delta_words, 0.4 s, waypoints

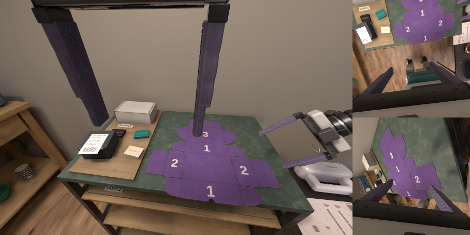R 361 371 333, -67 73 16, 53 62 -58, 128. L -41 104 146, 0 100 0, 99 0 -15, 128. Base. Camera 1374, 0 57 82, 100 0 0

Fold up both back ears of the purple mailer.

R left 46 down 24 away 42 tipnear 2 ccw 13 tipright 18 L right 0 tipaway 0 B500500500
